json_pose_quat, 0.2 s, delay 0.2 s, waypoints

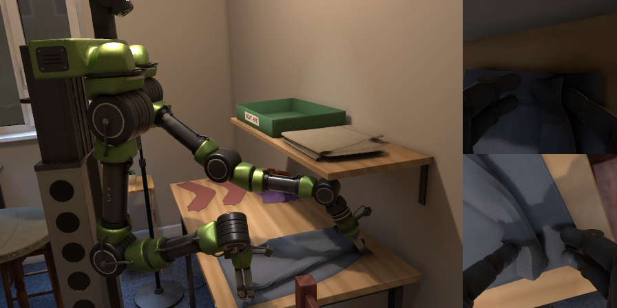R 354 -236 35, 11 7 -99, -19 -98 -9, 39, tips 0 -29 145, 12 27 146, -12 27 146. L 745 -60 37, 48 47 -74, 12 -87 -47, 39, tips 0 29 146, 12 -26 147, -12 -27 147. Base. Camera 233 -1149 670, 11 96 -27, 99 -13 -6
{"right": {"position": [0.354, -0.236, 0.035], "rotation": [0.042, -0.993, 0.098, -0.051], "gripper": 0.039, "thumb": [0.000, -0.029, 0.145], "index": [0.012, 0.027, 0.146], "middle": [-0.012, 0.027, 0.146]}, "left": {"position": [0.745, -0.060, 0.037], "rotation": [0.250, -0.934, 0.002, -0.255], "gripper": 0.039, "thumb": [0.000, 0.029, 0.146], "index": [0.012, -0.026, 0.147], "middle": [-0.012, -0.027, 0.147]}, "base": [0.000, 0.000, 0.000]}

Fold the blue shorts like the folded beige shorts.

{"right": {"position": [0.355, -0.244, 0.033], "rotation": [0.026, -0.994, 0.089, -0.057], "gripper": 0.040, "index": [0.012, 0.029, 0.146], "middle": [-0.012, 0.029, 0.147]}, "left": {"position": [0.747, -0.067, 0.037], "rotation": [0.183, -0.951, -0.023, -0.247], "gripper": 0.040, "thumb": [0.000, 0.030, 0.145], "index": [0.012, -0.028, 0.147], "middle": [-0.012, -0.029, 0.146]}, "base": [0.000, 0.001, 0.000]}
